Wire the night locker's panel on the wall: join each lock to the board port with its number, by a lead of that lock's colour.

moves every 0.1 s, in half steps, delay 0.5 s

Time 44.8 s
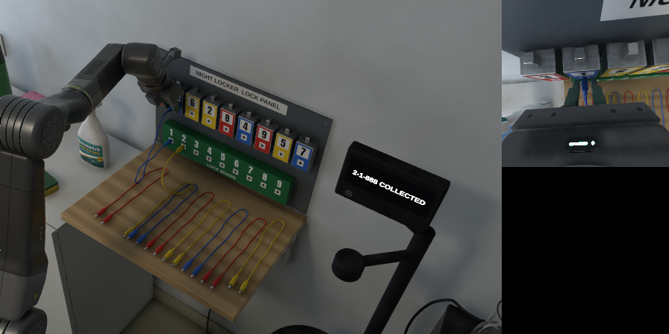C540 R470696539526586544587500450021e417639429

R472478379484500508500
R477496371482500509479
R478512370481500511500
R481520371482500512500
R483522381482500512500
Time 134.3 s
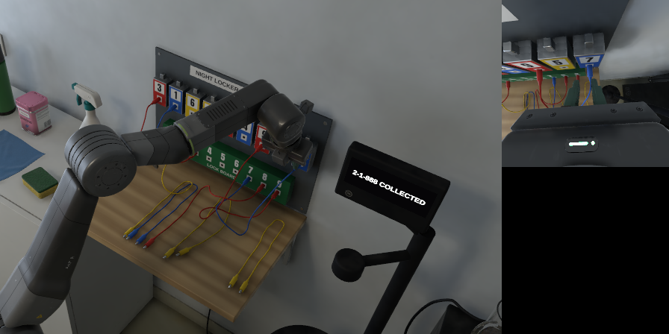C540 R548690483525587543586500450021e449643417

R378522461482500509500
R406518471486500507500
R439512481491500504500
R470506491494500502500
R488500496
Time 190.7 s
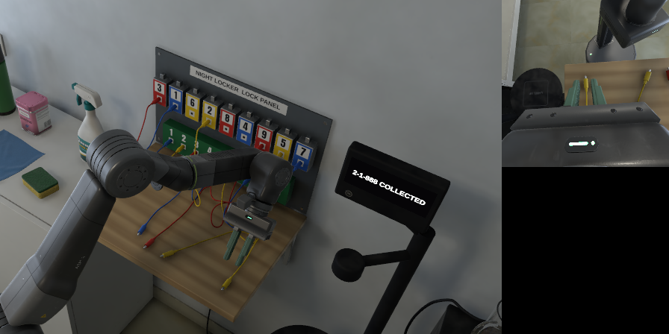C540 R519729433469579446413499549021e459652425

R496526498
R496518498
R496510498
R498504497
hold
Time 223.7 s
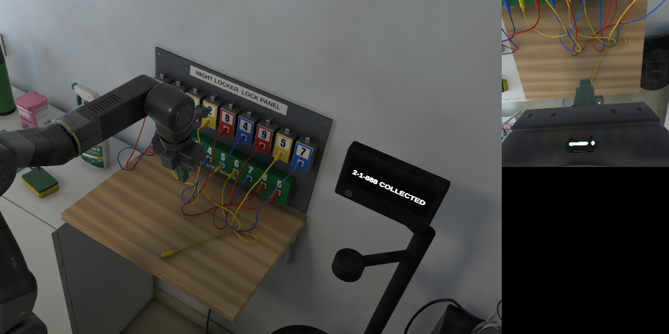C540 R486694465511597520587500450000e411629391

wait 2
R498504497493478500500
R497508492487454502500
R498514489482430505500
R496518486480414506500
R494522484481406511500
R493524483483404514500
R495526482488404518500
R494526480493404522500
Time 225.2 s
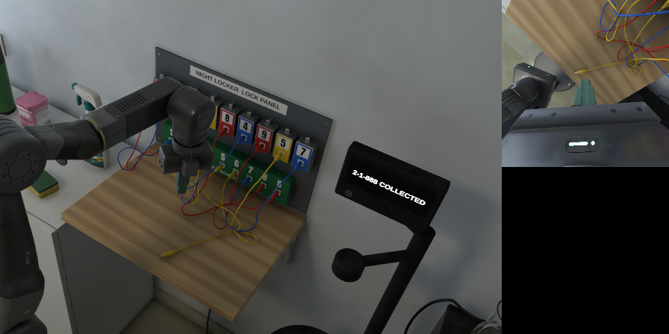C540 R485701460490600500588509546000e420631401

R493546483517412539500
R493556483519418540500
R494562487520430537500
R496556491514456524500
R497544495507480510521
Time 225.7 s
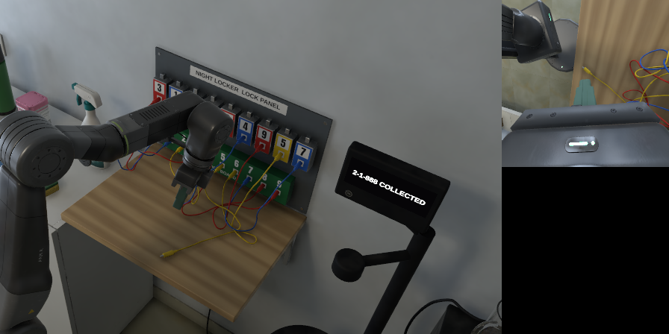C540 R483710456471594485518521596000e428634410

R496526498502492503500
R497512499
hold
hold
hold
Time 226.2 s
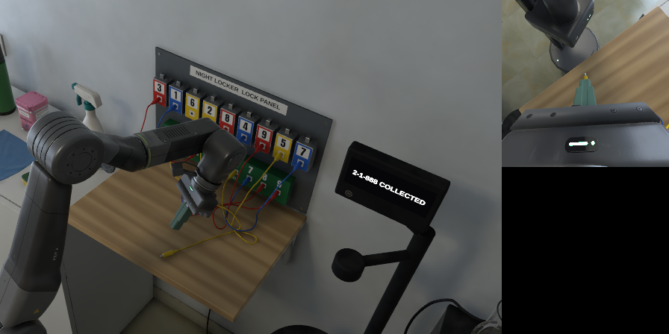C540 R482725452455585474451501587000e438640418

hold
hold
R495522496
R493544493
R492554491
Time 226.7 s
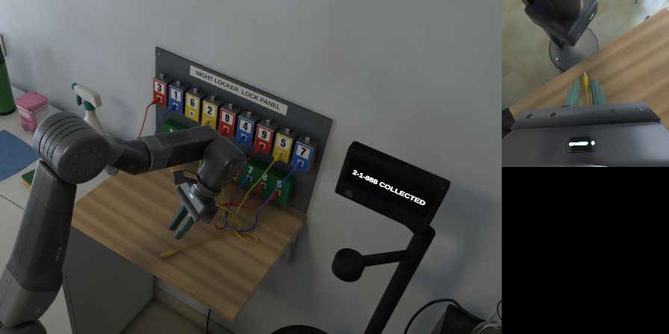C540 R482729452454585473448500586021e439641420

R490552492
R491546494
R494536494502498499500
R495526496
R496516498
R497510499
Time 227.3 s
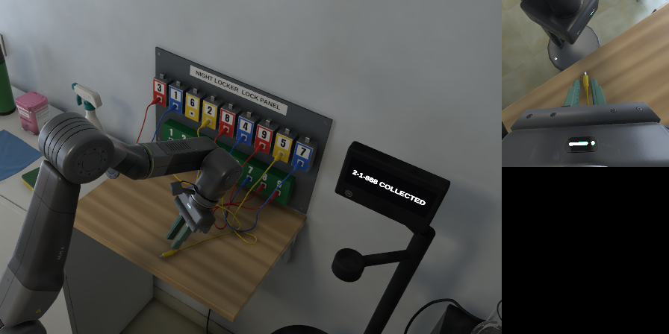C540 R481738451454585473448500586021e441642421

hold
R497502499
R496502498500500500479
hold
hold
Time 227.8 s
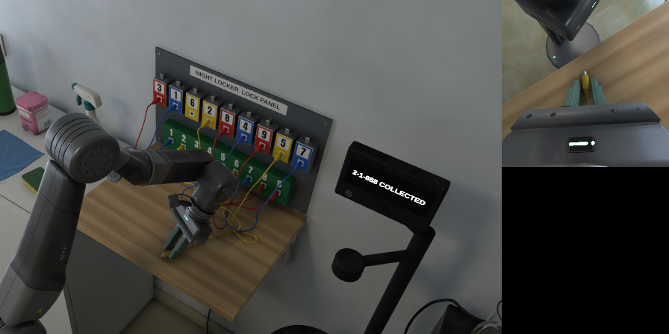C540 R480746450455585473448499585021e443643423

hold
R496502501
hold
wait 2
R498466508499506496500
R499430517496514491500
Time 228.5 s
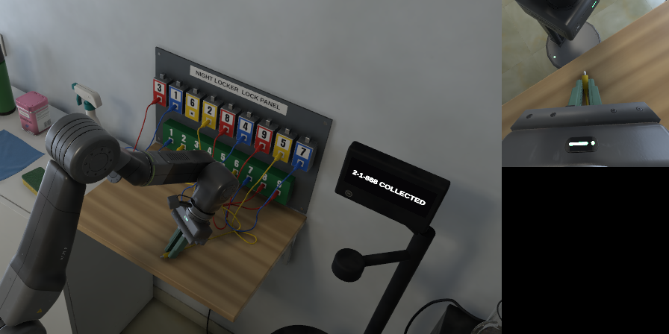C540 R480746450455585473448500585010e443643423

R497400531491532475500
R491392547487552463500
R479394562489568455500
R472404569491580451500
R467416573498590453500
R466428571506594455500
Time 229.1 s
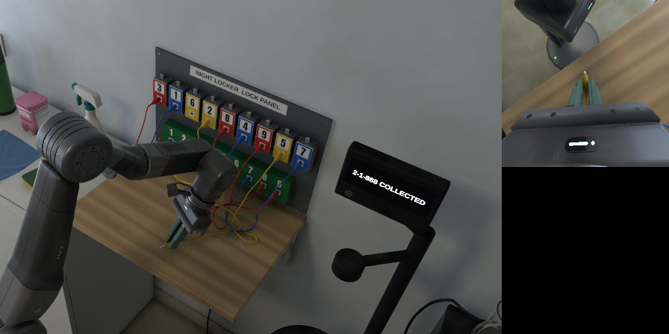C540 R480737452458587474454504589010e440641421

R467438570513594462500
R467444570519596468500
R473452571527596475500
R480458574534596479500
R487464578540594488500
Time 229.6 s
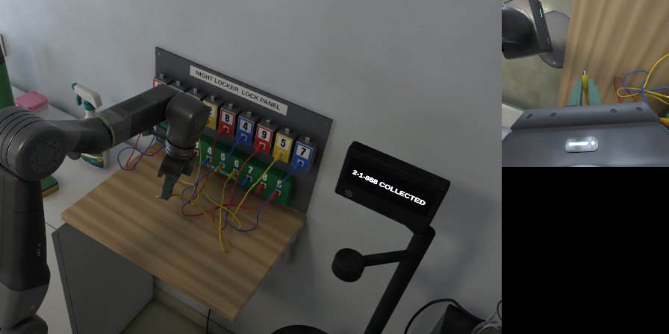C540 R474711470484598488527516595010e424634412

R496468584544594494500
R511476596550592503500
R525486606553586510500
R540498610550572514500
R549508606543558514500
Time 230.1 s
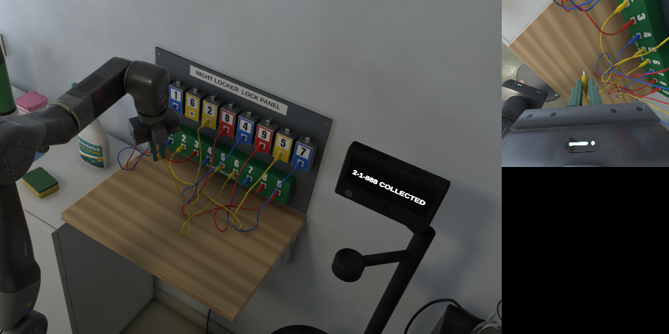C540 R468698490510599514591485539010e414631404

R543514582527534511500
R531512554512514504500
R518508527
R508504512
hold
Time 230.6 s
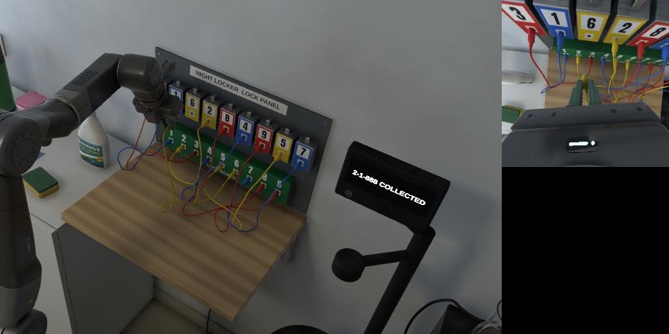C540 R473694517525588541591493460010e414632410

hold
hold
hold
hold
hold
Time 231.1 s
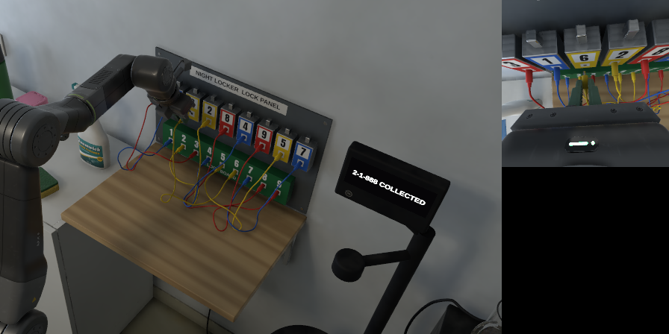C540 R479696528527585546587500450010e418636420

hold
hold
hold
R499496496
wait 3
R502498503502500499500
R507498507
R508498509502500499500
R507498510
R505498511
R505498511
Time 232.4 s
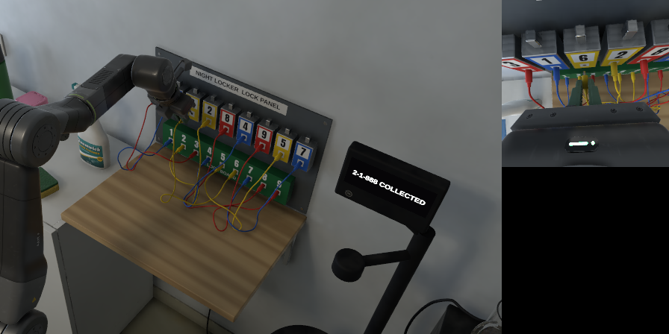C540 R479696527527585546587500450010e418636420

R507498514
R509498518
R509498518
R508498516
hold
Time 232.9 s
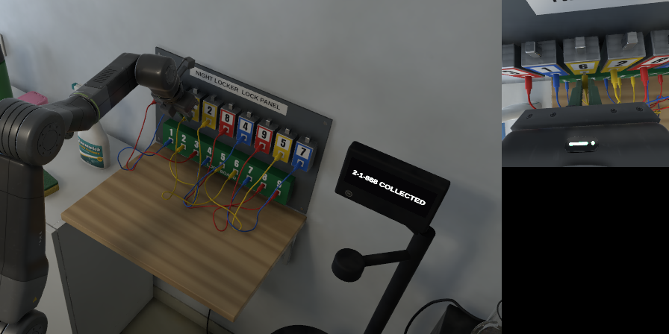C540 R481696530528584547587499450010e419637423

hold
hold
R503498505
R499500498506500498511
hold
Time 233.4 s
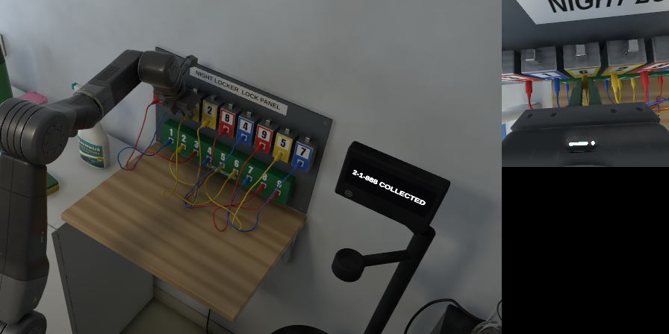C540 R482696532527585545586499450010e421639426

R499498498
R499498498
hold
hold
hold
hold
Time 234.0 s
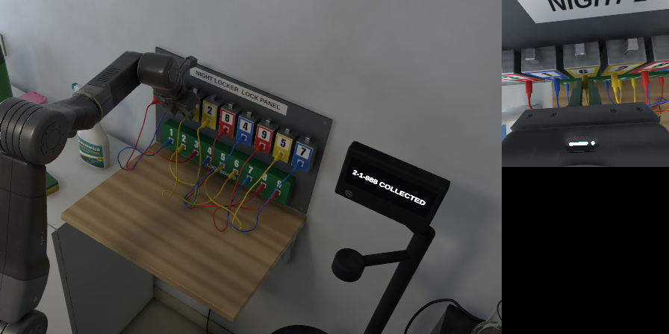C540 R482696532527584547586500450010e420638425

R498494494
R494478484
R493456468497500499500
R501432444496502501500
R515418422494502502540
R533420408493502504540
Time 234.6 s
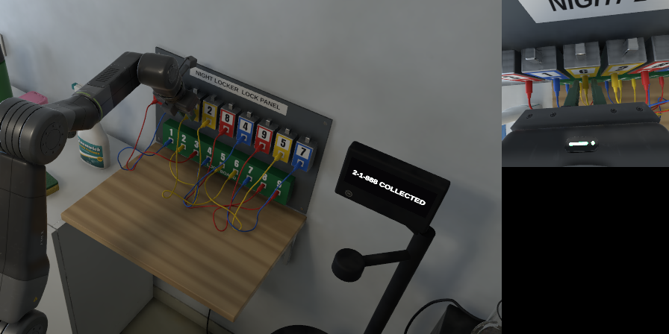C540 R482696532527584547586500450021e420638424

R545430405490500507540
R552442412490500507540
R550452423492498506535
R538468441
R527480461497498502500
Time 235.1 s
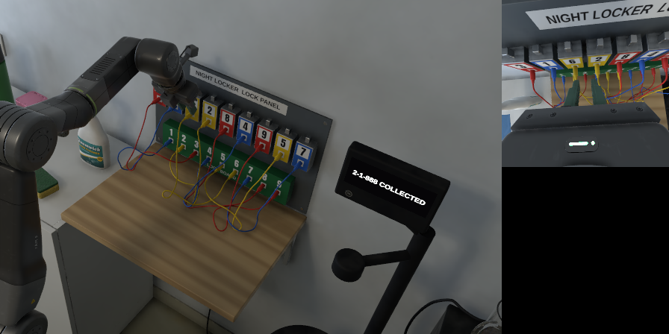C540 R484681518527585544586499449023e418634416

R511490481
R503496493497500499500
hold
hold
hold
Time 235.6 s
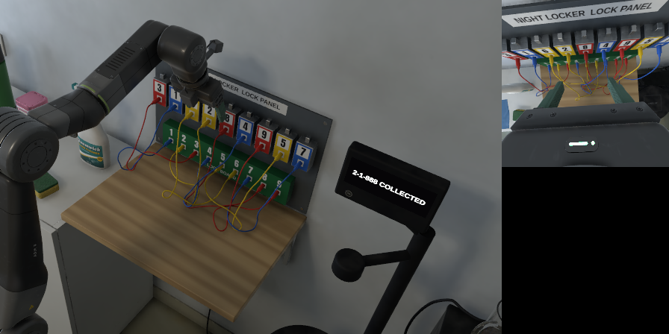C540 R496669499522589539587500450090e421633409

hold
hold
hold
hold
hold
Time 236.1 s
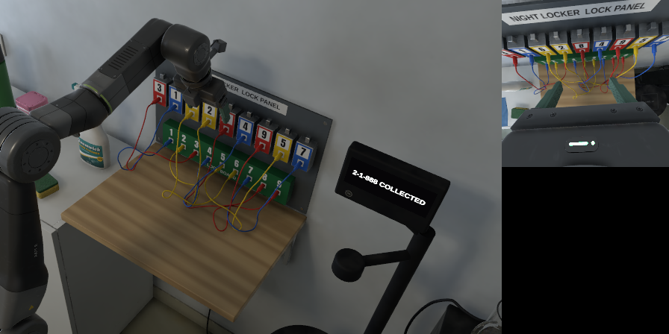C540 R497668497522590538587500450090e421633409

hold
hold
hold
hold
hold
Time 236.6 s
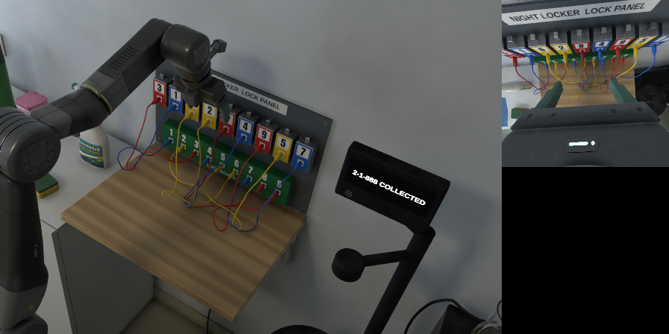C540 R497668497522590538587499450090e421633409

done
